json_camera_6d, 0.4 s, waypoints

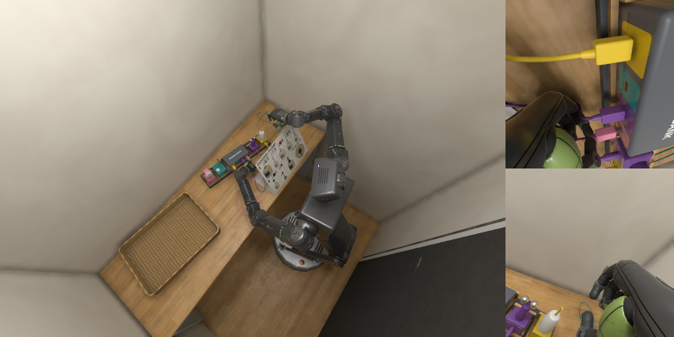R 115 -269 1338, -19 26 95, -60 -79 10, 9, tips 17 30 107, 18 64 108, 6 44 74, -10 40 66, -22 39 60. L -9 -63 1605, 37 -80 47, -9 -54 -84, 0, tips 18 -37 106, 19 -53 108, 6 -45 63, -10 -43 56, -22 -42 51. Base. Camera 1449, -7 -45 -89
{"right": {"position": [0.115, -0.269, 1.338], "rotation": [-0.776, 0.551, -0.307, -0.601, -0.793, 0.098], "gripper": 0.009, "thumb": [0.017, 0.030, 0.107], "index": [0.018, 0.064, 0.108], "middle": [0.006, 0.044, 0.074], "ring": [-0.010, 0.040, 0.066], "little": [-0.022, 0.039, 0.060]}, "left": {"position": [-0.009, -0.063, 1.605], "rotation": [-0.924, -0.266, 0.274, -0.093, -0.538, -0.838], "gripper": 0.000, "thumb": [0.018, -0.037, 0.106], "index": [0.019, -0.053, 0.108], "middle": [0.006, -0.045, 0.063], "ring": [-0.010, -0.043, 0.056], "little": [-0.022, -0.042, 0.051]}, "base": [0.000, 0.000, 0.000]}

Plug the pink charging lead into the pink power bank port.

{"right": {"position": [0.115, -0.269, 1.338], "rotation": [-0.776, 0.551, -0.307, -0.601, -0.793, 0.099], "gripper": 0.009, "thumb": [0.018, 0.029, 0.107], "index": [0.017, 0.064, 0.108], "middle": [0.006, 0.044, 0.074], "ring": [-0.010, 0.040, 0.065], "little": [-0.021, 0.039, 0.060]}, "left": {"position": [-0.012, -0.067, 1.606], "rotation": [-0.924, -0.266, 0.274, -0.094, -0.536, -0.839], "gripper": 0.000, "thumb": [0.018, -0.047, 0.101], "index": [0.021, -0.042, 0.101], "middle": [0.006, -0.045, 0.063], "ring": [-0.010, -0.043, 0.056], "little": [-0.022, -0.042, 0.050]}, "base": [0.000, 0.000, 0.000]}
